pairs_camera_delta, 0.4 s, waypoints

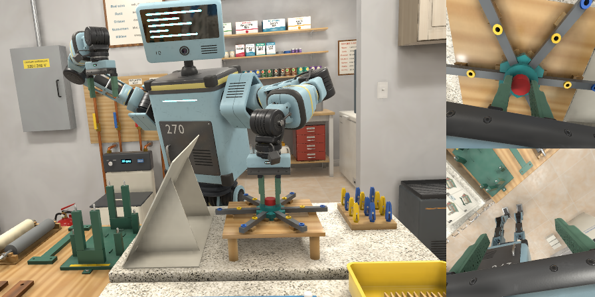R -448 -204 1360, 6 98 18, -87 -4 50, 110. L 127 136 975, 6 98 19, -98 2 19, 29. Base. Camera 1336, -6 -98 -18

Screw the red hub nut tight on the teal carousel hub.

R: position x=+1 y=+0 z=-1 rotation rx=-0.3 ry=+0.1 rz=-0.2 | L: position x=+1 y=+0 z=+0 rotation rx=+3.0 ry=+48.9 rz=+9.1 grip=-28 | base forward=+0 left=+0 turn_left=+0.0
